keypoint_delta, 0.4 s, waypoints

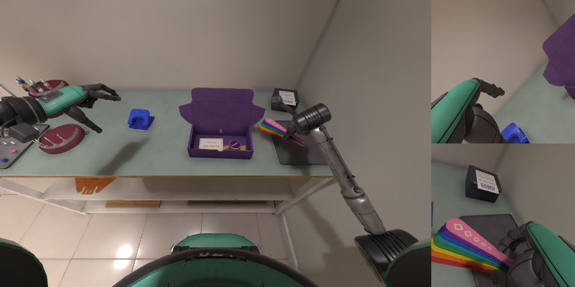R 289 427 378, -5 99 14, 71 -7 70, 27, tips 15 25 124, 24 68 126, 7 66 125, -10 43 56, -22 42 51. L -335 292 347, 24 87 44, -39 50 -77, 96, tips 15 13 123, 23 -101 126, 6 -107 125, -10 -40 66, -22 -39 60. Base. Head 0 46. Camera 1304, 0 79 61, 100 0 0

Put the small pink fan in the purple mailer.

R453477497509498491458500487t502518495i500492499m499493498r500500500l501500500 L500500500t500500500i500496498m500500501r500500500l500500500 B500500500 E500500
